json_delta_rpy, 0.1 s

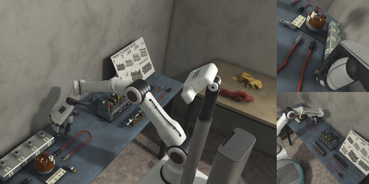R 707 204 870, 0 0 -100, 6 100 0, 0, tips 21 52 176, 23 81 178, 10 62 94, -14 58 83, -31 58 75. Base. Camera -359 993 2146, 47 -66 -59, -77 -64 9

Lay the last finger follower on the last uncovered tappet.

{"arm": {"position": {"x": -1.5, "y": -1.7, "z": 5.6}, "rotation": {"roll": 0.4, "pitch": -0.2, "yaw": -6.2}}}
